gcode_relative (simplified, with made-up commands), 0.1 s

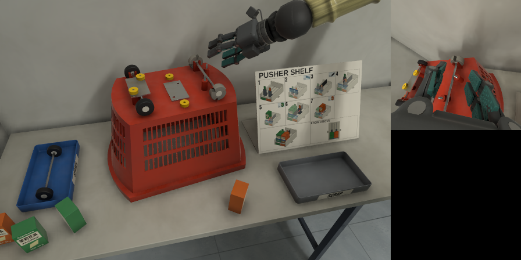R 911 -231 367, 79 15 -60, -36 -68 -64, 52. Base. Camera 473 375 746, 48 -55 -68, -75 -67 1

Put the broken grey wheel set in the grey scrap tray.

G91 G1 X0.4 Y2.4 Z-3.4 A0.0 B0.0 C0.0 S17.3
